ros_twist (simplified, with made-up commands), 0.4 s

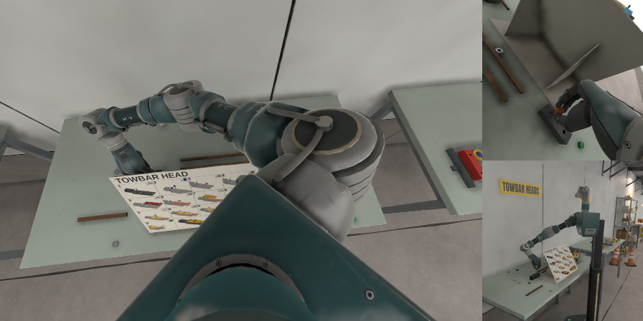R 504 32 89, -1 0 -100, -94 34 1, 7, tips 15 34 124, 23 57 125, 5 56 125, -10 40 63, -21 39 57. Base. Head -49 69. Camera 92 -43 732, 23 -27 -93, -76 -65 0

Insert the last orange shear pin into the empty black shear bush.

twist: {linear: {x: 0.004, y: -0.113, z: 0.121}, angular: {x: 0.01, y: -0.01, z: 0.44}}
gripper: {position: 0.000}
thumb: {thumb_x: 0.002, thumb_y: 0.011, thumb_z: -0.005}
index: {index_x: 0.001, index_y: -0.003, index_z: -0.002}
middle: {middle_x: 0.000, middle_y: -0.005, middle_z: -0.003}
ring: {ring_x: 0.000, ring_y: 0.000, ring_z: -0.007}
little: {little_x: -0.001, little_y: 0.000, little_z: -0.007}
cmd_vel: {linear: {x: 0.000, y: 0.000}, angular: {z: 0.000}}
head: {pan: 0.00, tilt: 0.00}
